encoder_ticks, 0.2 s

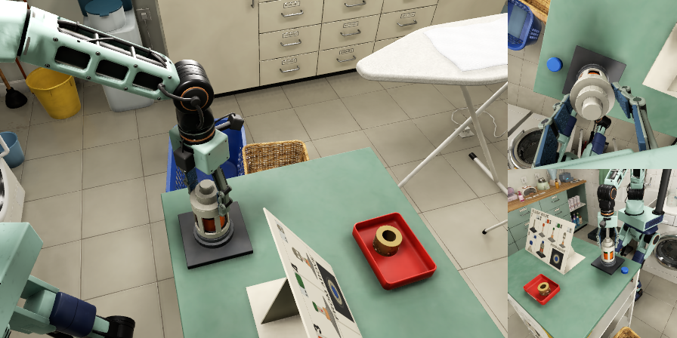R joints -40 25 -17 100 9 56 -33, 467 221 994, 0 1 -100, 79 -62 -1, 76. Torso joints 354. Camera 588 -320 1652, -3 69 -73, 100 2 -2
1591,2336,1850,3183,2155,2688,1675,76,354

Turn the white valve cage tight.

1532,2348,1773,3179,2195,2698,1934,62,353
